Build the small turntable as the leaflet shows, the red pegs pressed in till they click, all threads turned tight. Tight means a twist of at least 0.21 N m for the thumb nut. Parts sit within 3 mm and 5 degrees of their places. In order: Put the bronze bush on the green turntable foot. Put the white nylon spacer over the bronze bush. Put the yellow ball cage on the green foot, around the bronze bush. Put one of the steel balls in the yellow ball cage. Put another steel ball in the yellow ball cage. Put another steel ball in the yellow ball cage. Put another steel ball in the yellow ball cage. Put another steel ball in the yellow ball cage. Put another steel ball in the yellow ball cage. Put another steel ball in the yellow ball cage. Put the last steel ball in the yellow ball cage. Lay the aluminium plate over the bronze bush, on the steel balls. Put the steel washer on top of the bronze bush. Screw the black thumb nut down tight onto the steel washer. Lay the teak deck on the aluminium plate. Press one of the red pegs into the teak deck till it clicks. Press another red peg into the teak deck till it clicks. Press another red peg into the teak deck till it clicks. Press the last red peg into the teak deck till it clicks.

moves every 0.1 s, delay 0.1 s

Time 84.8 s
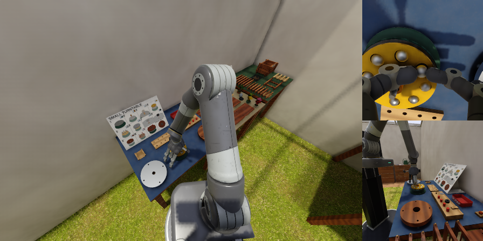C549 R494709351500600500434500425011t500480658i530599675m500515660r470595676e525549327

Rt500496500i500501500m500504500
Rt500494500i500511494m500508500r500514493
R500499500i500516490r500520489
R500492499t500497500i500516490r500523486
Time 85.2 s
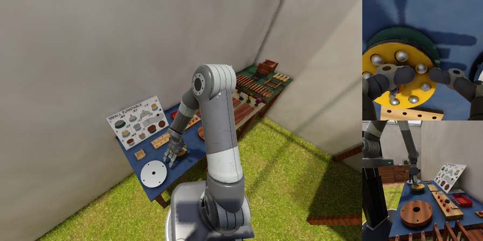C549 R494709351500600500434500425023t500475658i530608670m500521660r470606671e525548327

R498484498i500513490r500515489
R491481492500496500500i500510492r500510492
R481482484499492501500i500507494r500505496
R471486476498489501500
